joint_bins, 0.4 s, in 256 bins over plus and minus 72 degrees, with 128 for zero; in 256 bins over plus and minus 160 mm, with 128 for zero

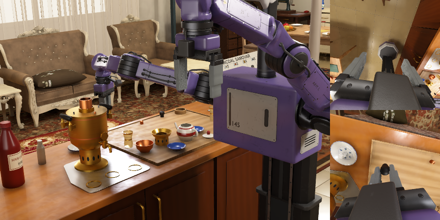R joints 115 46 -91 68 96 -97 -14, 135 -794 1067, 0 0 -100, -93 -37 0, 24. L joints 140 -3 20 24 57 -158 80, 561 170 1409, 0 0 -100, 0 -100 0, 94. Torso joints 825. Base. Camera 1333 890 1684, -65 -70 -29, -73 69 -3

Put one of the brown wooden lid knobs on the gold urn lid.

130 116 130 119 128 117 129 0 128 128 128 128 128 128 128 255 128 128 128 128
